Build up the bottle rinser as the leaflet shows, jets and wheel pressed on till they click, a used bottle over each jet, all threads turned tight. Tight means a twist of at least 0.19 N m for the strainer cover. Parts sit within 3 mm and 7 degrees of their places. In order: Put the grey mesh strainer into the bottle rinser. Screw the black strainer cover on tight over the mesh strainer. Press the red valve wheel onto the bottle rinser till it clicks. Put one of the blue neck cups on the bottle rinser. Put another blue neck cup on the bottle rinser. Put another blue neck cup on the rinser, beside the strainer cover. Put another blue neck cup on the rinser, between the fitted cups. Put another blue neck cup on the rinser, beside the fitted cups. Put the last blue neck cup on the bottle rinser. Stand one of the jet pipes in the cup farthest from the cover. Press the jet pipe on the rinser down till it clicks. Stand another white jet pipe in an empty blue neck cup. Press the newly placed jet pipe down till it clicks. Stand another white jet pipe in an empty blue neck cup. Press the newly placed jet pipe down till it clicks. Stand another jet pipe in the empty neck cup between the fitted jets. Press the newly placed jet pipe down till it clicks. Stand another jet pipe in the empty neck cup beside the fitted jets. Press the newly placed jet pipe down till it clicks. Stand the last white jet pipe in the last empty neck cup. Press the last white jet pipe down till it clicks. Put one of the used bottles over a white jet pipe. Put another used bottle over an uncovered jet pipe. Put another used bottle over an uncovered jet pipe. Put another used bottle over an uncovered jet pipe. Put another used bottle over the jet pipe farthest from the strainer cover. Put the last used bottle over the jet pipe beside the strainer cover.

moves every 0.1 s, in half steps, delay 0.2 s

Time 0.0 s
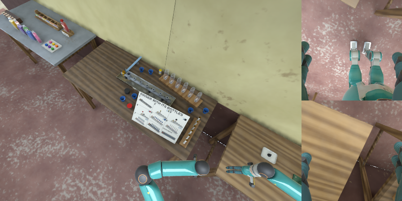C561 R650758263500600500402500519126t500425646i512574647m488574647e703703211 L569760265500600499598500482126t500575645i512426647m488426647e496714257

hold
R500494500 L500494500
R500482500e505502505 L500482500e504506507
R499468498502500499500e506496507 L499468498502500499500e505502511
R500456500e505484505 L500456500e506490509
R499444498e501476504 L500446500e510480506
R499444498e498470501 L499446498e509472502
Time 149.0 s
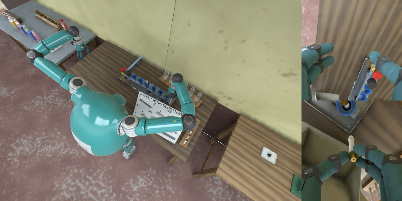C561 R543749400501600499599499514006t500487645i512510647m488511647e556692327 L370727476500600500536500593056t500537645i512464647m488464647e315680427

R442490591500470500500
R455494591500472500500
R471502575501478502500
R483508552501484502500
R493510526502492499500
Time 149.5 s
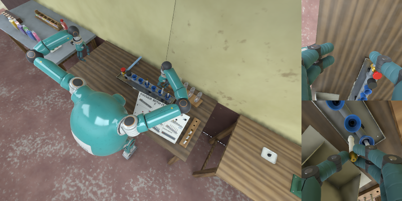C561 R529747423500600499592500539006t500487645i512510647m488511647e551694351 L370727476500600500536500593056t500537645i512464647m488464647e315680427

R499510508
hold
R502504499
hold
hold
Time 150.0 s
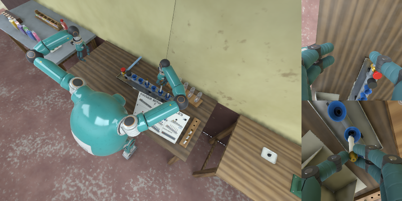C561 R528749426500600500591500542006t500487645i512510647m488511647e550695355 L370727476500600500536500593056t500537645i512464647m488464647e315680427

R497516503502500496500
R495534504502500493500
R497536503501498494500
R498528501
R500522500
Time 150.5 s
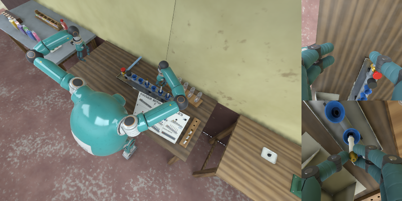C561 R528754427504600501590496543006t500487645i512510647m488511647e550697355 L370727476500600500536500593056t500537645i512464647m488464647e315680427

R500520500
R500520500e500502500
R500522500
R500520500
R500518500
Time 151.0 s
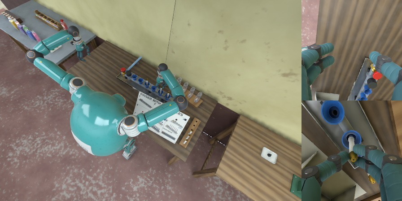C561 R528760427504600501590496543006t500487645i512510647m488511647e550699356 L370727476500600500536500593056t500537645i512464647m488464647e315680427

R500510500
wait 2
R500502500t500501500
R500504500t500499500i500499500m500499500
R500506500t500498500i500502500m500502500
R500506500t500497500i500504500m500503500
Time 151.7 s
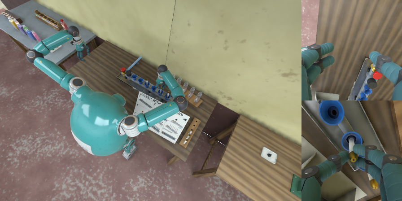C561 R528762427504600501590496543006t500487645i512510647m488511647e550701356 L370727476500600500536500593056t500537645i512464647m488464647e315680427

R500506500498500504500t500496500i500505500m500505500
R501508502499500508500t500492500i500509500m500509500
R503512500t500485500i500516500m500516500
R502514499500500503500t500478500i500523500m500522500
R500516500i500519500m500519500
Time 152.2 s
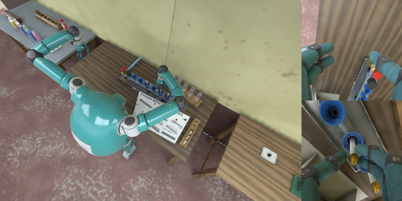C561 R528764427500600500590500543020t500480645i512517646m488517647e550702355 L370727476500600500536500593056t500537645i512464647m488464647e315680427

R500518500
R500518500
R500518500m500502500
R500518500
R502520499i500501500
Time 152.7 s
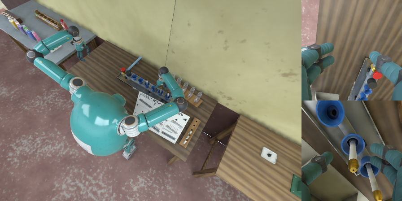C561 R528769427500600500590500543060t500461645i512537647m488538647e550705356 L370727476500600500536500593056t500537645i512464647m488464647e315680427

R503520500
R501520502
R501522502
R502524499
R502528499
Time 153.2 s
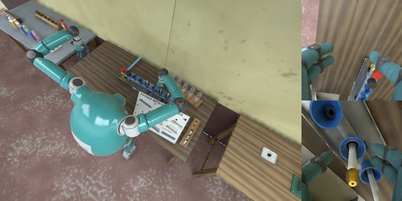C561 R528774427500600500590500543061t500460645i512538646m488538647e550707356 L370727476500600500536500593056t500537645i512464647m488464647e315680427

R500534500
R499536498
R499536498
R499532498
R499530496
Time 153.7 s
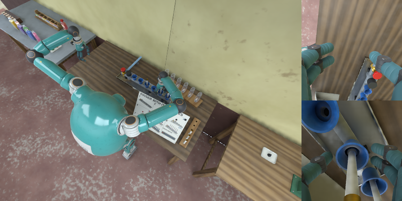C561 R528783426500600500590500543061t500460645i512538646m488538647e550712356 L370727476500600500536500593056t500537645i512464647m488464647e315680427

R501530492
R502528493
R503518495
R503502495
R503482497
